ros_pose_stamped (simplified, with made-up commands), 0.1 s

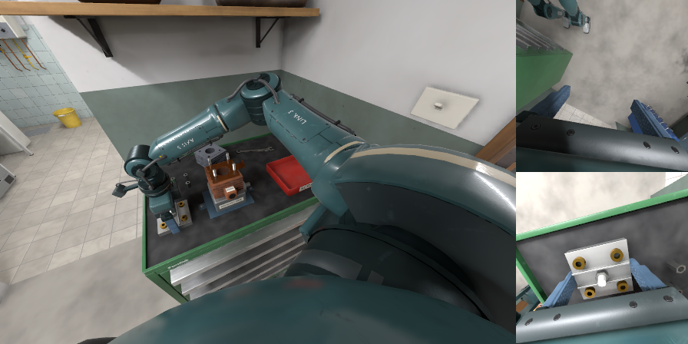R 483 -97 14, 0 0 -100, 94 -34 0, 92. L 351 416 274, 0 0 -100, 0 100 0, 110. Base. Head -46 42. Camera 88 -60 463, 52 -53 -67, -72 -70 0
right_pose: {position: {x: 0.4829, y: -0.0974, z: 0.0144}, orientation: {x: -0.819, y: -0.574, z: 0.000, w: 0.001}}
right_gripper: {position: 0.0921}
left_pose: {position: {x: 0.3514, y: 0.4156, z: 0.2744}, orientation: {x: 0.000, y: -1.000, z: 0.000, w: 0.000}}
left_gripper: {position: 0.1100}
base: {forward: 0.0000, left: 0.0000, turn_left: 0.000}
head: {pan: -0.800, tilt: 0.730}

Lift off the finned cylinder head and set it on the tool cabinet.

right_pose: {position: {x: 0.4823, y: -0.0981, z: 0.0144}, orientation: {x: -0.819, y: -0.574, z: 0.000, w: 0.000}}
right_gripper: {position: 0.1100}
left_pose: {position: {x: 0.3512, y: 0.4156, z: 0.2746}, orientation: {x: 0.000, y: -1.000, z: 0.000, w: 0.000}}
base: {forward: -0.0002, left: -0.0001, turn_left: 0.000}
head: {pan: -0.798, tilt: 0.730}
